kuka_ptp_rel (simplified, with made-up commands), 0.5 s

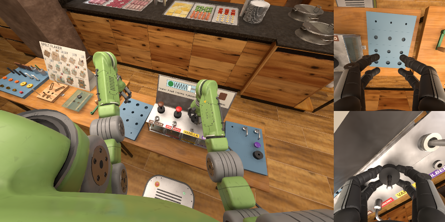R joints -20 -2 62 47 128 137 -80, 514 -35 165, 0 0 -100, -66 -75 0, 28, tips 18 -22 145, 18 22 146, -18 22 146, -18 -22 146. L joints 28 -4 81 33 124 143 3, 486 416 230, 0 0 -100, 4 100 0, 44, tips 18 30 146, 18 -30 147, -18 -30 147, -18 30 147. Torso joints 772. Base. Camera 100 22 826, 52 15 -84, 28 -96 0

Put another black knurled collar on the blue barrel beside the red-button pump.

R: PTP_REL {A1 -0.16, A2 2.70, A3 -8.03, A4 7.84, A5 -3.64, A6 4.65, A7 56.84}
R: GRIP(13.1)
R: SET_middle({middle_x 0.0, middle_y 0.2, middle_z 0.0})
L: PTP_REL {A1 0.01, A2 -0.03, A3 -0.27, A4 0.18, A5 0.19, A6 -0.24, A7 0.18}
SET_torso({t1 1.5})
